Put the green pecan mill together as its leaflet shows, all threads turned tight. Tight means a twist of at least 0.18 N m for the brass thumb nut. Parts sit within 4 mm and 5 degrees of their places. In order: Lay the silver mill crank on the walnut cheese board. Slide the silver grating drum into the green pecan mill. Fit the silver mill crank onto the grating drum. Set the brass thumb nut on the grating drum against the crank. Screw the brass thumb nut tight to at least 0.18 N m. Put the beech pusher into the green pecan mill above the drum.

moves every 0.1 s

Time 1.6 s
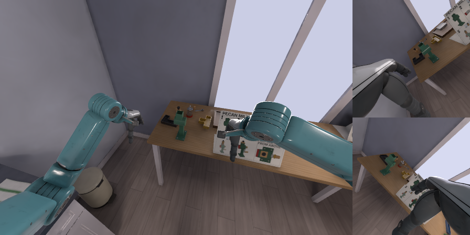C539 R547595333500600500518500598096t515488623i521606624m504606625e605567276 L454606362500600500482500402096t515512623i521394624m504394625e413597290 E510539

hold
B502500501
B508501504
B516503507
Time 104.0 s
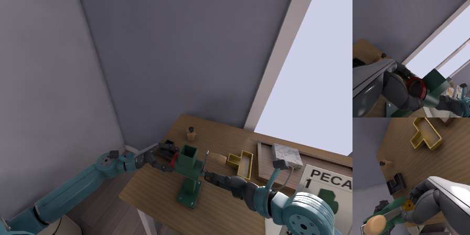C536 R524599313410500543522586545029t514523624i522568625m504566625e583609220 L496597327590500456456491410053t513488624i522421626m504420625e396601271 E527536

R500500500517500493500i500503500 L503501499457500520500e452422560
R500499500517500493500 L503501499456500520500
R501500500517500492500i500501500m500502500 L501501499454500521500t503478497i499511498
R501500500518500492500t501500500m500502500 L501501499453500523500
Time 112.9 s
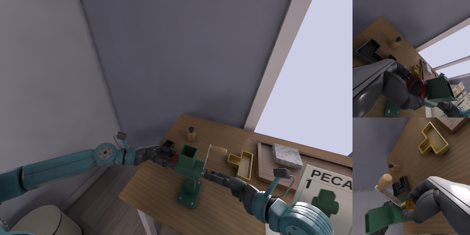C536 R524598313410500543526580554022t514527624i521564626m504563625e581610216 L496597327590501456460463417053t517487624i521420626m504420625e385582285 E527536

R502501500487500505500t505519494 L501501499530500485500
R501502500489500504500i499489496m500497498 L502501499525500487500
R501502500490500504500t508518495 L502500499524500488500t496479496i500513498
R501501501491500505500m500498499 L501500499524500488500
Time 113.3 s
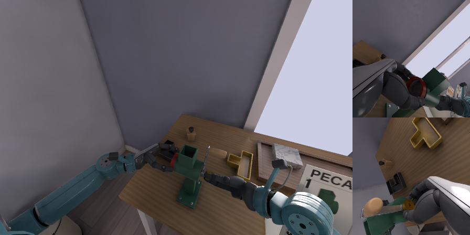C536 R524599313410500543520589540021t511527624i521564625m504562624e581609220 L496598327590501457457507410053t517487624i521420626m504420625e399603269 E527536

R501501501491500505500t510521494i499488496 L502500499523501488500
R502500501492500503500t512522494i499487496 L502500499518501490500
Rm500498500 L502500499509500494500
R502500503499501501500t514521494m501498499
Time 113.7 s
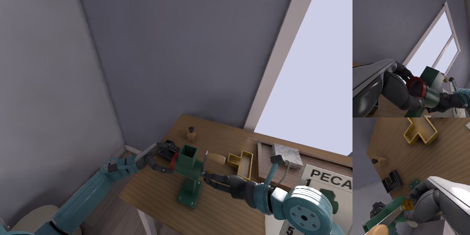C536 R524599313410501543515594531019t509528624i521564625m504561624e581609223 L496598326591500458460534415053t516488624i521420625m504420625e410611264 E527536

Rt514520494 L502501500500501499500
R503500503
Rt515518495i499488496 Lt496478497i500512499
Rt508509498i499494498m499500500 L502500500499501500500
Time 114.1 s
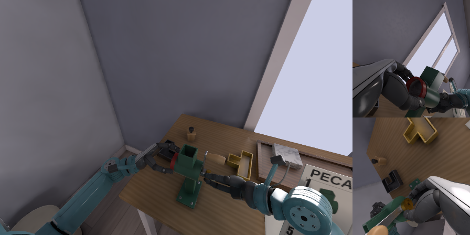C535 R524599313410500543515594531019t510528624i521564625m505561623e581609222 L496598327590500457460534415053t516488624i521420625m504421625e410611264 E527536

R503500503501500500500t499500500i500499500m499500500 L502500500497501501500
R503499503504500498500t500499500i500501500m500501500 L502501500490501504500e484491505
R502499503508501497500t501499500i500502500m501502500 L502501500479500509500
R501499502511501495500t502499500i500503500m501503500 L502501500469500514500
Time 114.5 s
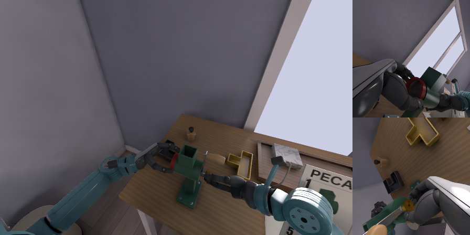C536 R524599313410500543518592536024t507525624i521566625m504562624e581609221 L496597327590500457458518411053t512488624i522421626m505420625e403607267 E527536

R501499501513500494500t502499500i500503500m500503500 L502501500462501518500
R500500501515500494500t504497500i500505500m500507501 L502501499458501519500t502479497
R500500500515500493500t506497500m500508501 L502501499456500520500
R500500499515500493500t506498500m500506501 L502501499455500521500
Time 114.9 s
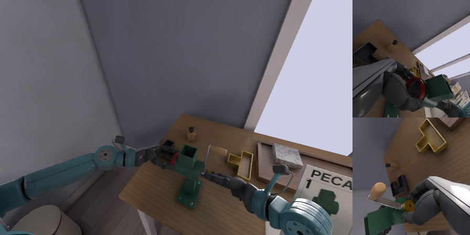C536 R524599314410500543526580554033t512522624i521570625m505569624e581611216 L497597327590499456460455420053t511488624i522421626m505420625e384580287 E527536

R501500500516500493500 L501502499453500523500t504479497
R500500499518500492500t501501500 L500502499450500524500
R500499499518500492500 L500501499449500525500t504478497
R500500499518500492500 L501501499449500525500
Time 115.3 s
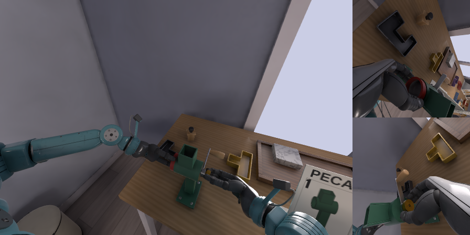C536 R524598314410500543535561572034t515522624i521571625m504571625e580612211 L496598327590499457486405471053t514488624i522421626m504420625e387568302 E527536

R500500500518500492500e504499489 L501501500449500525500
R500500500518500492500 L501500500448501524500
R500500500517500492500 L501500499448501524500
R500500500517500492500 L501500499449501524500
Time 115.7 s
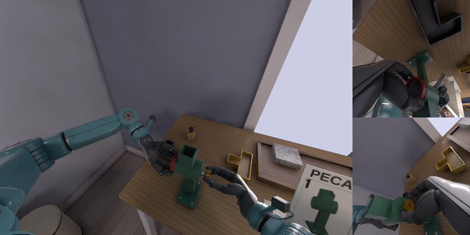C536 R524599314410500543541535584034t515522624i521571625m504571625e581612207 L496599327591499457520413544053t514488624i522421626m504420625e401574312 E527536

R500500500516500493500 L501499499454501522500
R500500500514500494500 L501499499461501518500t503478497
R500500499508500496500 L501499500475501511500
R500500500503500499500 L501499500
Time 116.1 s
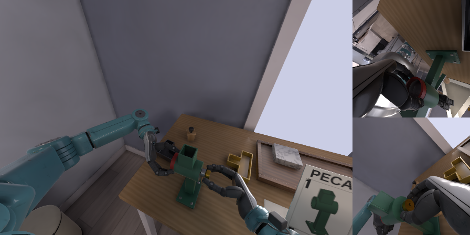C536 R524598313410500543543514589034t515522624i521571625m504571625e583611205 L496599327590500457539456581053t515488624i522421626m504420625e413578317 E527536

L501499500498500501500
hold
R500500500500500500500
Rt500501500i500499500m500499500
R501500500t500506500i500495500m500494500
R501500500499500500500t500509500m500491500
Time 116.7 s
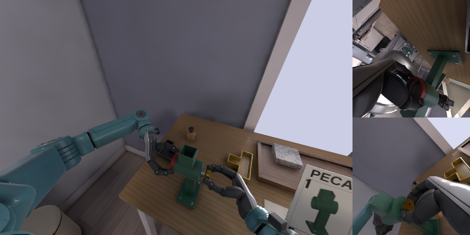C536 R524598314410500543543514589031t515524624i521570625m504570625e583611205 L496599327590500457539457582053t515488624i522420626m504420625e413578317 E527536

R501500500490500504500t500504500i500495500m500496500
R501500500479500510500t500498500i500495500m500496500
R501500501467500516500t500504499i500498499m499500500e494502513 L501500500
R501501501458500519500t502517496i500492498m500496499
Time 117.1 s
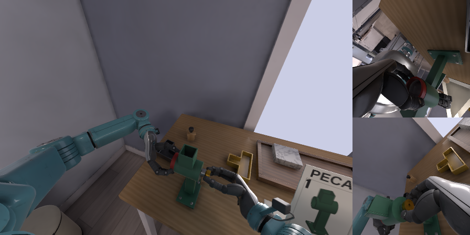C536 R524599314410500543539544581025t515524624i521565626m504564625e581612208 L496599327590500457539457582053t516488624i522420626m504420625e413578317 E527536

R500500500461500518500t503529491i499485495m500493497
R501500500470500514500t505533488i499483494m500491496
R501501501475500511500t507530489i499482494m500491497
R501502501476500510500t510528490
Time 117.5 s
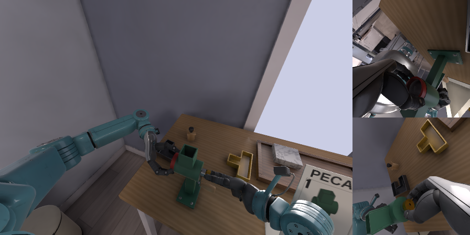C536 R524598313410499543523583550020t508529623i522564625m504563624e580611217 L496598327590500457539458582053t517488624i522420626m504420625e413578317 E527536

R501502501483500507500t513526491i498485494m501492497
Rt514524492i498487495m501493497
R501502500t513522494i498490497m501493498
Rt511521494m500493498
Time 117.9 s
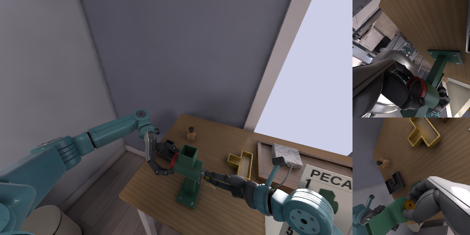C536 R524598314410500543518591537021t513527624i523563625m504564625e580610221 L496598327590500457539458582053t518488624i522420626m504420625e413578317 E527536

Rt508517495i498492498m500494498 Lt499481498i499511499m501507499
R501502500499500500500t503508499i499496499m500497499 Lt499492500i499504500m500503500
Rt498500500i500500499m501500500 Lt500501500i500499500m500499500
Rt499499500i500501500m500501500
Rt499499500i500502500m500502500 Lt500502500i501499500m500498500
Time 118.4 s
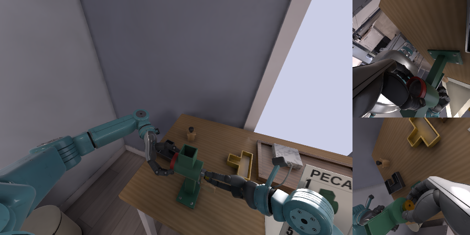C536 R524598313410500543518591537025t512524625i522565625m504565625e580609221 L496598327590500457539458582056t517489625i521418626m504418625e413578317 E527536

Rt500499499i500502500m500503499 Lt500502500i500498500m500498500
Rt500497499i500504500m500505500 Lt500505500i500495500m500496500
Rt502492499i500509500m500509500 Lt499506500i500492500m500493500
Rt503493500i499508501 Lt498505500i500494500
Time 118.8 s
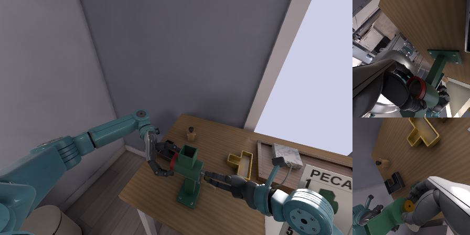C536 R524599313410500543518591536037t512519624i522571625m504572625e580609221 L496598327590500457539457582067t517494625i522412626m504413625e413578317 E527536

Rt503496500i499506500
Rt502500500m500502500
Lt499500500
hold
R503500498504500498500 L494500503
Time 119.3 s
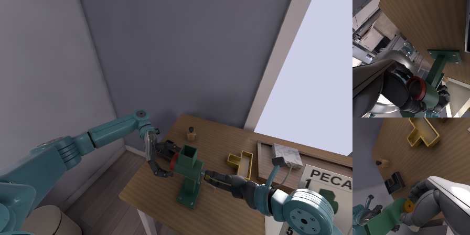C536 R524599313410500543518591537042t515518624i521575625m504575625e580609221 L496598327590500457539457582071t515496625i522410626m504411625e413578317 E527536

R508500496508500496500 L487500507502501499500
R511500494510500496500 L485500508507502498500
R510501492510500496500e510500481 L489500508511503496500
R506503485509500496500 L494499507514504495500
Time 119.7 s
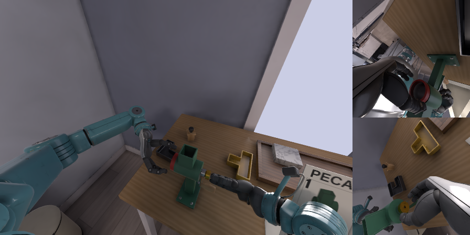C536 R529599310410500544524584549042t515518624i521575625m504575625e583610215 L491598330589501454539447575071t515496625i522410626m504411625e411576317 E527536

R501506477507500497500 L497499506517504495500
R497507471505500498500 L499499506518505495500
R493508467503500499500 L501499506518506495500
R492508470502500499500 L502499507518506496500
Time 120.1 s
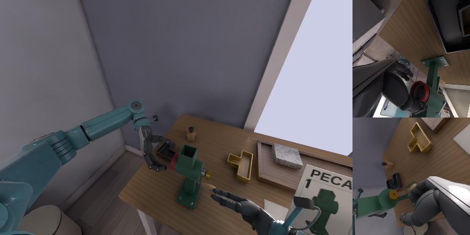C536 R527602298410500544527579555042t515518624i521575625m504575625e584611200 L490598332585507448540426555071t515496625i522410626m504411625e410574318 E527536

R493507475 L502498508518506496500
R496504484 L502498510517507497500
L503498511517507497500
L504499511517508497500
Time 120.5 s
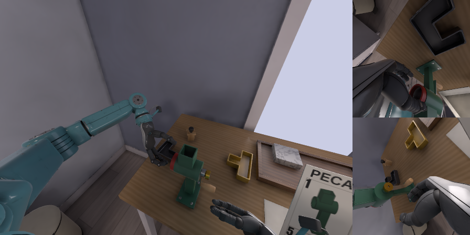C536 R525603292410500544527579555042t515518624i521575625m504575625e583610193 L491598336580517443540413530071t515496625i522410626m504411625e411572320 E527536

L505498512517509497500
L505498513516509497500
L506498514516509497500
L507498515516510497500
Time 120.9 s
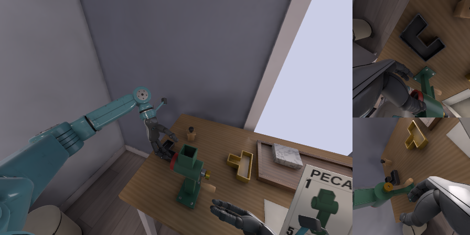C536 R525603292410500544527579555042t515518624i521575625m504575625e583610193 L493597342573528437538407502071t515496625i522410626m504411625e415570322 E527536

L507499516516510497500e510492507
L508498517516511497500
L508498517515511497500
L509499518515511498500
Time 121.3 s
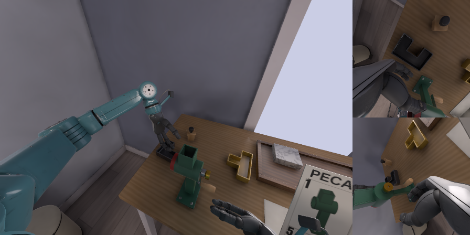C536 R525604292410500544527579555042t515518624i521575625m504575625e583610193 L496598349563540434532408475071t515496625i522410626m504411625e420567325 E527536

L510499518515512498500
L510498518515512497500
L510498518515512497500
L510499519514512497500
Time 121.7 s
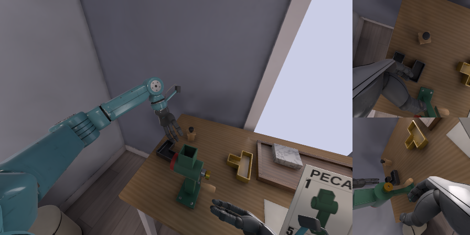C536 R525604292410500544527579555042t515518624i521575625m504575625e583610193 L500597357553552433521415451071t515496625i522410626m504411625e426565327 E527536

L510499519514512497500
L510500519515512497500
L510500518515512497500
L511501518514512497500
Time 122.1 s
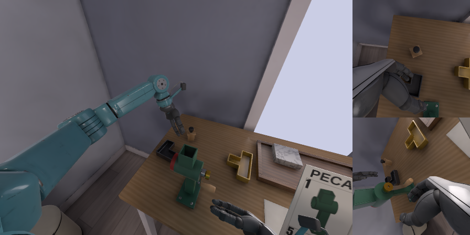C536 R525604292410500544527579555042t515518624i521575625m504575625e583610193 L504598365543564436506427432071t515496625i522410626m504411625e432563329 E527536

L511501518514512498500
L510501518515512498500
L510501517515512497500
L510502517515512497500
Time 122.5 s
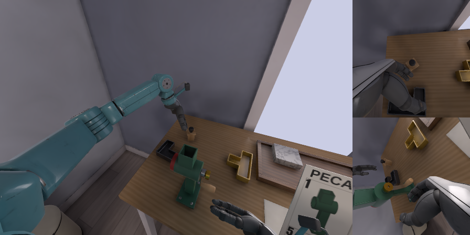C536 R525604292410500544527579555042t515518624i521575625m504575625e583610193 L509599373535575444490444418071t515496625i522410626m504411625e436562330 E527536

L510503516515512498500
L510503516515512498500
L510503515514512498500
L509504515515512498500
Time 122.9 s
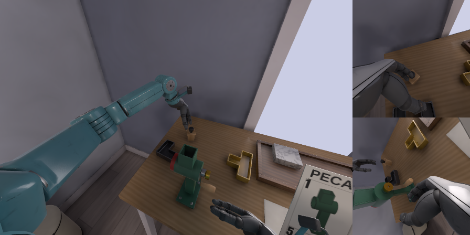C536 R525604292410500544527579555042t515518624i521575625m504575625e583610193 L513600380528585455472463411071t515496625i522410626m504411625e440562330 E527536

L509505515515512498500
L509505513515512498500
L509505513515512499500
L509506513515512499500
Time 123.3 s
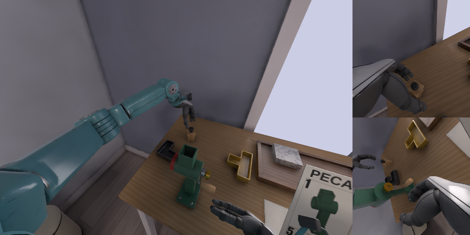C536 R525604292410500544527579555042t515518624i521575625m504575625e583610193 L516603387523593471455483412071t515496625i522410626m504411625e442563330 E527536

L508506513515512499500
L507506511513510499500
L506505508511508499500
L503503505507506499500e499500500
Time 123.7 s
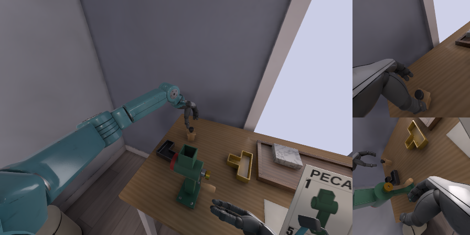C536 R525604292410500544527579555042t515518624i521575625m504575625e583610193 L519605391521597484443499418071t515496625i522410626m504411625e443565329 E527536

L501501502e498498501
hold
hold
R500500500 L500506500m501502500
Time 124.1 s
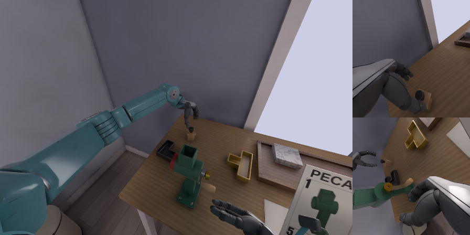C536 R525603292410500544527579555042t515518624i521575625m504575625e583610193 L519605392521597485442500419071t515496625i522410626m504411625e442565329 E527536

L500514500t500494500i499505500m501507500
L500520499t500489500i499510500m500512500
L500521500t500489500m500512500
L500518500t500490500i500510500m500505500
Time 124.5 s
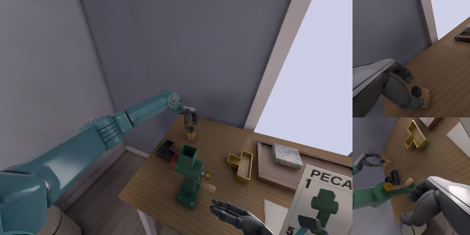C536 R525604292410500544527579555042t515518624i521575625m504575625e583610193 L519613392521597485442500419050t515486625i521419626m504423625e443568328 E527536

L500515500t500498500i500504500m500505500
L500508500t500498500i500506500
Lt500497500
Lt500495499i500505499
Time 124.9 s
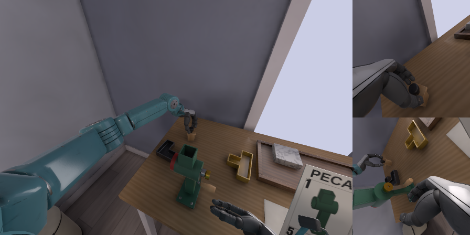C536 R525604292410500544527579555042t515518624i521575625m504575625e583610193 L519616392521597485442500419042t515482625i521426626m504426625e444569328 E527536

Lt500499500i500501500
Lt500499500
Li500499500
hold
L499501500
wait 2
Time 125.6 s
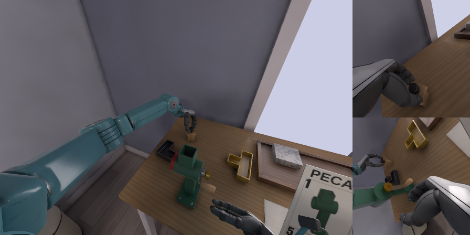C536 R525604292410500544527579555042t515518624i521575625m504575625e583610193 L519617392521597485442500419040t515481625i521426625m504426625e444570328 E527536

hold
Lt500494500i500506500m500506500
Lt500488500i500511500m500511500
Lt500488500i500512500m500512500
Lt500497499i500502499m500501499
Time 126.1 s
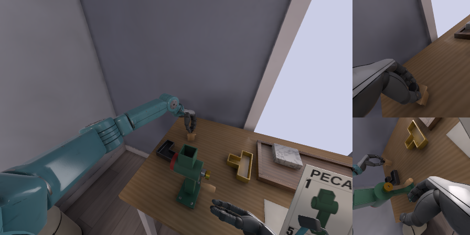C536 R525604292410500544527579555042t515518624i521575625m504575625e583610193 L519617392521597485442500419022t515472625i521436626m504435626e443570328 E527536

Lt500493498i500504499m500501499
Lt501488496i500506497m500502498
L500496500t501487497i500508498m500504499
L500489500m500505499
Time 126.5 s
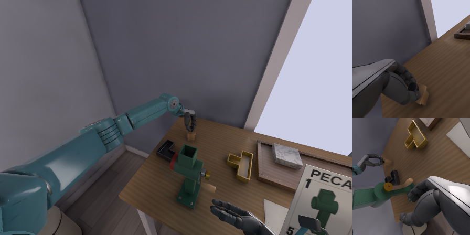C536 R525604292410500544527579555042t515518624i521575625m504575625e583610193 L519615391521597485442500419020t515470624i521436625m504434625e443569328 E527536

L500480495
L499472487500501500500i499508498
L497465478500503500500
L496462472499504500500
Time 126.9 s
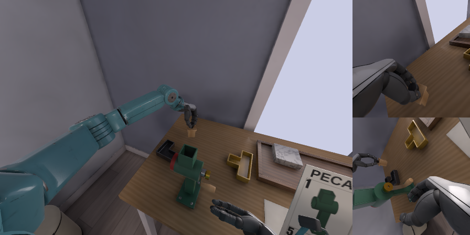C536 R525604292410500544527579555042t515518624i521575625m504575625e583610193 L518603385521597485440501420020t515470624i521436625m504435625e438567329 E527536

L497462468499504500500
L497461466499505500500e480485501
L496461465499506500500
L496460464499506500500
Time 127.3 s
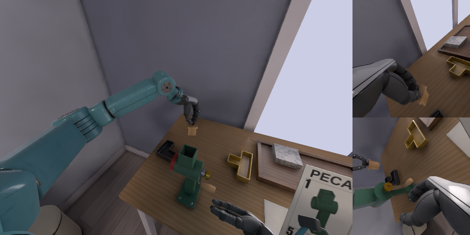C536 R525604292410500544527579555042t515518624i521575625m504575625e583610193 L516587370520597483434500425020t515470624i521436625m504435625e429561329 E527536

L496460464499506500500
L495460464499506500500
L495461464500507500500
L495462463500508500500
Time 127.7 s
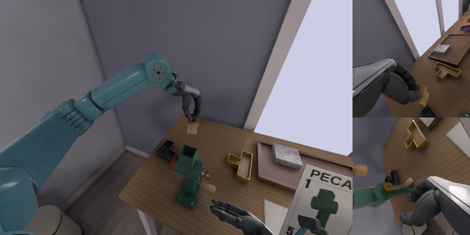C536 R525604292410500544527579555042t515518624i521575625m504575625e583610193 L514570355518597482428501431020t515470624i521436625m504435625e424556329 E527536

L495463462499509500500
L493464461499509501500
L492468459500510500500
L492474457500512500500e495487500
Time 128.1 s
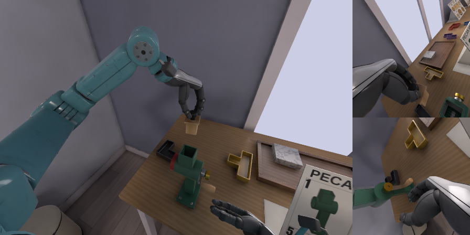C536 R525604292410500544527579555042t515518624i521575625m504575625e583610193 L511556338516597480419501442020t515470624i521436625m504435625e422550329 E527536

L492483457499512500500e494491499
L492494459499512500500e493497498
L493504467499510500500
L496513480499506500500
